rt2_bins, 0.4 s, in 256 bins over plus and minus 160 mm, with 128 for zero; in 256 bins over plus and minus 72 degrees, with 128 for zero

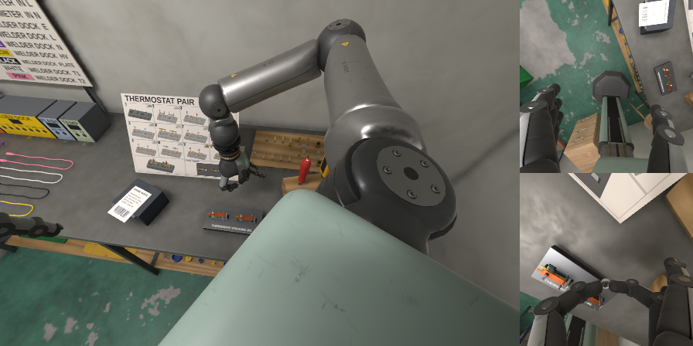R 401 -333 92, -8 -3 -100, -23 -97 5, 7, tips 0 -14 129, 23 87 141, 0 11 130, -23 89 140. L 398 102 402, 0 0 -100, 0 -100 0, 126, tips 0 76 145, 23 -74 147, 0 -74 147, -23 -74 147. Base. Head -52 52. Camera 100 -61 673, 38 -48 -79, -79 -62 0

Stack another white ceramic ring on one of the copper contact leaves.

0 139 200 122 128 127 188 255 128 128 128 128 128 128 128 128 128 128 128 128 128 129 128 128 128 128 0 128 128 128 128 128 128 128 128 128 128 128 128 128 128 128 128 128
